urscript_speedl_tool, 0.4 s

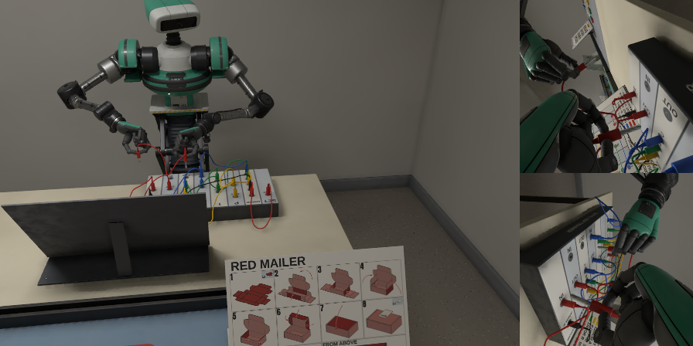R -451 750 1523, 23 63 -75, 96 -1 28, 2, tips 18 34 107, 19 56 108, 7 45 63, -10 43 56, -22 42 51. L -285 775 1542, 8 41 -91, 99 5 11, 2, tips 16 -34 107, 18 -57 108, 7 -46 63, -10 -43 55, -22 -42 51. Base. Camera 924, 0 48 88, 100 0 0

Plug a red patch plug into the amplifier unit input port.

speedl(in_tool([0.033, -0.004, 0.029, -0.03, 0.08, -0.01]), a=5) # right
rq_move(255) # right
set_thumb([0.000, 0.000, 0.000]) # right
set_index([0.000, 0.000, 0.000]) # right
set_middle([0.000, 0.000, 0.000]) # right
set_ring([0.000, 0.000, 0.000]) # right
set_little([0.000, 0.000, 0.000]) # right
speedl(in_tool([0.059, -0.001, 0.026, -0.02, -0.01, -0.02]), a=5) # left
rq_move(255) # left
set_thumb([0.000, 0.003, 0.002]) # left
set_index([0.000, 0.000, 0.000]) # left
set_middle([0.000, 0.000, 0.000]) # left
set_ring([0.000, 0.000, 0.000]) # left
set_little([0.000, 0.000, 0.000]) # left
set_base([0.000, 0.000, 0.000])
